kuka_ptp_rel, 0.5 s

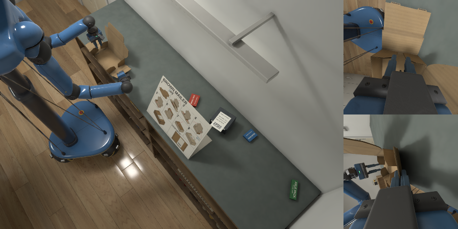R joints 27 -1 88 60 -97 -17, 445 -185 52, 25 83 -50, 2 -52 -86, 7. L joints -15 5 104 0 -109 107, 447 116 69, 0 0 -100, 100 3 0, 25. Torso joints 788. Base. Camera 80 -1269 1574, 26 37 -89, 79 -61 -2

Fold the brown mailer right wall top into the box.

R: PTP_REL {A1 -0.07, A2 0.18, A3 -0.25, A4 -0.02, A5 0.06, A6 0.04}
R: GRIP(0.0)
L: PTP_REL {A1 -0.05, A2 -0.65, A3 -1.38, A4 0.41, A5 2.33, A6 0.21}
L: GRIP(19.5)
